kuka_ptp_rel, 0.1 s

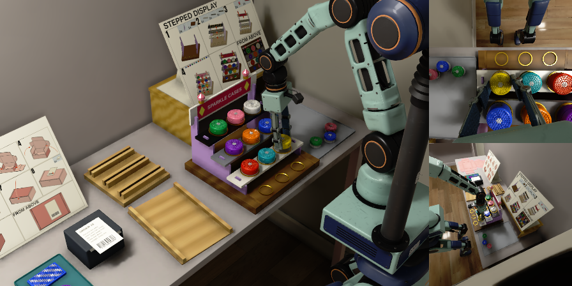R joints 13 26 6 114 -9 50 -16, 420 -70 109, -16 -5 -99, -27 96 -1, 53. Torso joints 345. Base. Camera -464 1112 1206, 56 -56 -61, -71 -70 -1

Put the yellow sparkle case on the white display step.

PTP_REL {A1 0.01, A2 0.51, A3 -0.09, A4 0.08, A5 -0.11, A6 -0.57, A7 0.02}
GRIP(49.9)
